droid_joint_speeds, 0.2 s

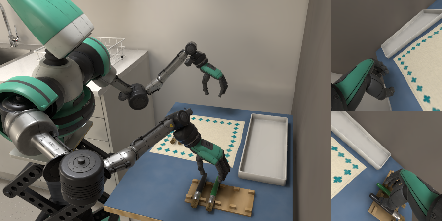R joints 87 39 -86 104 44 -75 74, 571 -85 52, 0 1 -100, 100 -5 0, 41, tips 15 19 125, 21 75 126, 4 75 126, -13 75 122, -28 76 110. L joints 37 24 15 102 31 -99 -16, 553 377 111, -1 0 -100, -98 18 1, 44, tips 15 -18 124, 21 -76 125, 4 -76 125, -12 -77 122, -28 -79 109. Torso joints 205. Base. Camera 605 -842 705, -19 85 -49, 98 19 -6

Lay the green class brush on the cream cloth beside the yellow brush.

[-0.04, 0.24, 0.07, -0.09, 0.08, 0.21, -0.28, 0.57, 0.000, 0.000, 0.000, 0.000, 0.000, 0.000, 0.000, 0.000, 0.000, 0.000, 0.000, 0.000, 0.000, 0.000, 0.000, 0.00, 0.00, 0.00, 0.00, 0.00, 0.00, 0.00, 0.54, 0.000, 0.000, 0.000, 0.000, 0.000, 0.000, 0.000, 0.000, 0.000, 0.000, 0.000, 0.000, 0.000, 0.000, 0.000, 0.001, 0.000, 0.000, 0.00]
